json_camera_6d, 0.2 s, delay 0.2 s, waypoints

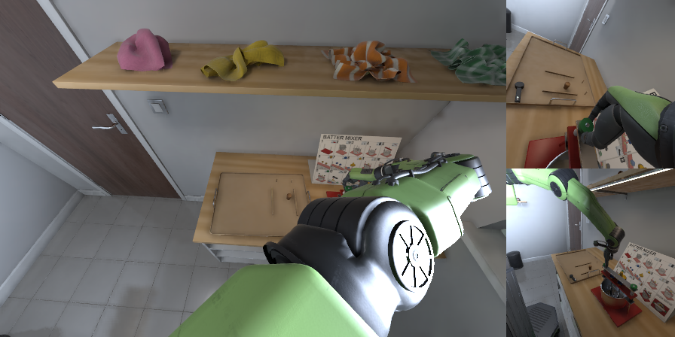R 451 87 790, 0 61 79, -80 -48 37, 12, tips 15 28 124, 16 65 125, 6 45 69, -10 41 61. Base. Head -41 53. Camera 875, 0 -61 -80
{"arm": {"position": [0.451, 0.087, 0.790], "rotation": [-0.601, 0.631, -0.490, -0.799, -0.476, 0.367], "gripper": 0.012, "thumb": [0.015, 0.028, 0.124], "index": [0.016, 0.065, 0.125], "middle": [0.006, 0.045, 0.069], "ring": [-0.010, 0.041, 0.061]}, "base": [0.000, 0.000, 0.000], "head": [-0.713, 0.919]}

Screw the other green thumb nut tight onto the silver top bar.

{"arm": {"position": [0.450, 0.088, 0.789], "rotation": [-0.601, 0.631, -0.491, -0.799, -0.476, 0.367], "gripper": 0.019, "thumb": [0.013, 0.023, 0.124], "index": [0.017, 0.070, 0.124], "middle": [0.006, 0.045, 0.068], "ring": [-0.010, 0.041, 0.061]}, "base": [0.000, 0.000, 0.001], "head": [-0.711, 0.919]}
